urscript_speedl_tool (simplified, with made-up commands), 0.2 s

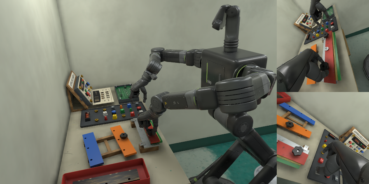R -34 513 1103, 0 100 0, -99 0 -11, 34, tips 14 13 124, 15 81 126, 7 44 74, -10 40 66, -21 39 59. L 21 549 837, 1 100 0, 61 0 -79, 15, tips 18 -27 124, 15 -69 125, 7 -45 63, -10 -42 56, -22 -42 51. Base. Camera 637, -3 38 92, 100 7 0

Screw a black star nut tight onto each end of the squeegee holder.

right: speedl(in_tool([0.003, 0.001, 0.002, 0.00, 0.00, 0.00]), a=5)
right: rq_move(163)
right: set_thumb([0.000, 0.000, 0.000])
right: set_index([0.000, 0.000, 0.000])
right: set_middle([0.000, 0.000, 0.000])
right: set_ring([0.000, 0.000, 0.000])
right: set_little([0.000, 0.000, 0.000])
left: speedl(in_tool([-0.001, 0.001, 0.000, 0.01, 0.00, 0.48]), a=5)
left: rq_move(255)
left: set_thumb([-0.004, 0.003, 0.005])
left: set_index([0.000, 0.000, 0.000])
left: set_middle([0.000, 0.000, 0.000])
left: set_ring([0.000, 0.000, 0.000])
left: set_little([0.000, 0.000, 0.000])
set_base([0.000, 0.000, 0.00])
